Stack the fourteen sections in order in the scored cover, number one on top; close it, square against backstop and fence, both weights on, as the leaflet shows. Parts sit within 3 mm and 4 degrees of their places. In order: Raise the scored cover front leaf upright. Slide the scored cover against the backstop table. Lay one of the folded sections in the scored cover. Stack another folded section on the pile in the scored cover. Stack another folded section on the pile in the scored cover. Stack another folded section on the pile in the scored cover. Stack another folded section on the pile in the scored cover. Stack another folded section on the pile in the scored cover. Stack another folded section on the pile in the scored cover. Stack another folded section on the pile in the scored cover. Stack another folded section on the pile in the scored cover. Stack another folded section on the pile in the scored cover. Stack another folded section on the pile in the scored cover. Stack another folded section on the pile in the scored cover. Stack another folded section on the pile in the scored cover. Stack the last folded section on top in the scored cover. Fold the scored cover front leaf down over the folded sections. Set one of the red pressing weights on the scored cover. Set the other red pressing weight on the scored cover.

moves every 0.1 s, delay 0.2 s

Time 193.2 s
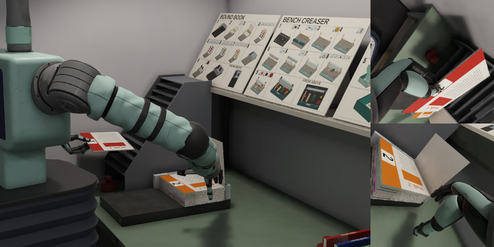C511 R523639696511594532530466589070t513498605i518581605m503581605e503576594 L411617757592497538497400498000t513467604i518457604m505456604e310588703

L518496448499516502500e503476523
L522496449500513503500e510493518
L526497451500508503500e517513511
L530498455499503504500e523532503
L536502468499498503500
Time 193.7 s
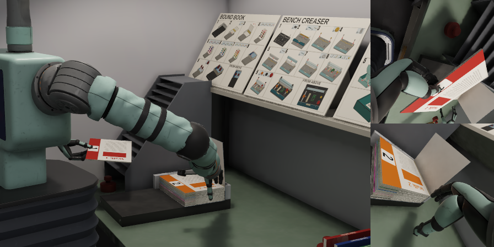C511 R523639696511594532530466589070t513498605i518581605m503581605e503576594 L421616726599501512501400500000t512467604i518458604m505456604e308575713

L541505481500494502500
L542506487500493501500t505470483i498517491m499508496
L541507490499492501500e548543483
L540507492499492502500e549537482
L540507494500493502500e550529485
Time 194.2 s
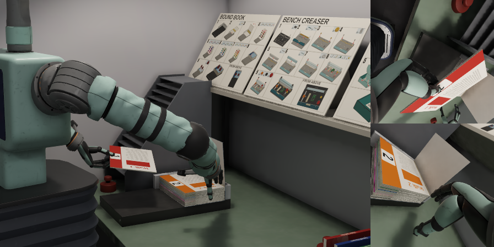C511 R523640696511594532530466589070t513498605i518581605m503581605e503576594 L443620716597505522505400501000t512467604i517457604m504456604e331602707

L539508497500493502500e549521487
L539508500499492502500e548516488
L538508503499492503500e547510491
L537509505499493503500e546506493
L536509508498493503500e544502495
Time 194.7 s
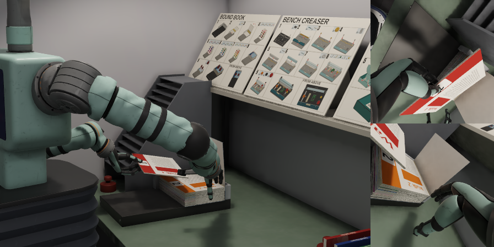C511 R523639696511594533531466589070t513498605i518581605m503581605e503576594 L466626716593509536509400503000t512467604i517457604m503456604e358613700

L533508510498494503500i499518490m501507497e541499497
L519504507499496502500e525498498
L505500502
hold
hold
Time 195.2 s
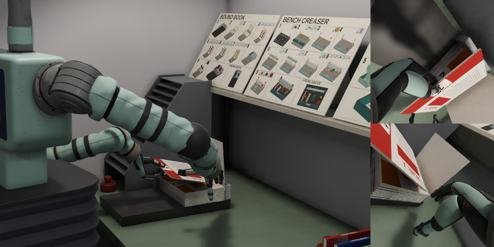C511 R523640696511594533531466589070t513498605i518581605m503581605e503577594 L480629719589514544513401506000t512467604i517457604m504456604e374613698

hold
hold
L499500502
hold
hold
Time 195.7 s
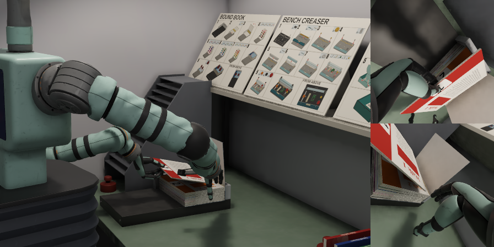C511 R523640696511594533531466589070t513498605i518581605m503581605e503576594 L480630720589514544513401506000t512467604i517457604m504456604e374613698

hold
L503499503495499506500
L508502507490498512500
L511507508490498514500e531488510
L512511509491499515500e531484516
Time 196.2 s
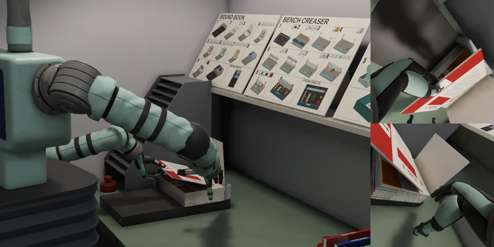C511 R523639696511594533530466589070t513498605i518581605m503581605e503576594 L481631722586525543521403514000t512467604i517457604m504456604e380612699

L512511509493500514500e530484514
R498498502 L511510508496500513500e528483513
R493499515 L510507507497500512500e527481513
R488500530 L509505507497500511500t504478490i499515493m500506497e525482508
R488501534 L505502505498500507500t501493498i500506498m500503499
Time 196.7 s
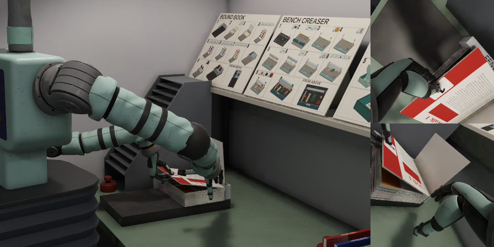C511 R522640699511594533530466589070t513498605i518581605m503581605e502577597 L488638726576551540545414525000t512465604i517456605m504455605e395603707

R489501531 L501499502498500504500t500501500i500501499m500500499
R492504521 L500498501498500503500t500502500i499500499m500500499
R496506511 L500498501499500503500t500502500i499500499m500499499e507492506
R498507504 L500498500499500503500t500503500i499499500m500498500e506491508
R499507501 L500498500499500503500t500505500i500497500m500496500e506492506
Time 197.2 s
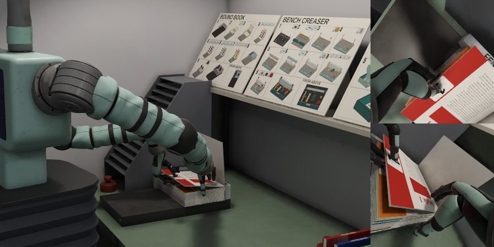C511 R518642713511594532530466589070t513498605i518581605m503581605e495578612 L490639728571560538553420528002t512468604i517453605m504453605e401598709

R499504500 L500498500498500503500t501505500i500496500
L496497498498500503500t501503501i501496500
L478498489i501497500
L462499481
L472499486i500500499
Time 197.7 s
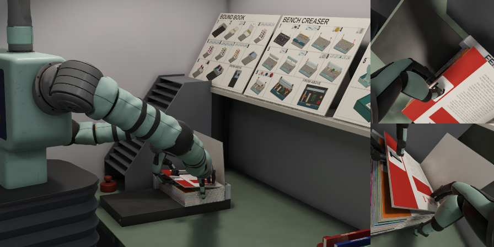C511 R518645714511594533530465589070t513498605i518581605m503581605e493579614 L486639726568564536557423530013t513473605i518448605m504448605e399599710

L490499495i500501500
L498499499
hold
R500496496t500502500i500496500m500497500 L499497499
R502484484500503500500t500504500i500494500m500495500 L490491498499501502500
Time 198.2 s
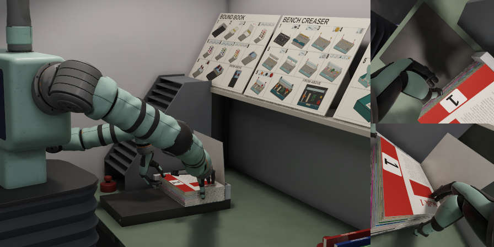C511 R518645714511594533531466589070t513498605i518581605m503581605e493579614 L479639722568564536557423530012t513473605i518448605m504448605e393602709

R506471471500506500500t500504500i500494500m500495500 L480484497498502504500
R513466467500507500500t500504500m500496500 L477481495498502505500
R520467471500508500500t499500500m500499500 L478483496497501505500t500502500i500498500m499498500
R524466486500506500500t500506500i500495500m500498500 L482489499495493504500t500508500i500492500m499492500e496502499
R527463503500503500500t500501500i500499500m500499500 L486495502494483502500t500513500i500487500m500487500e498504495
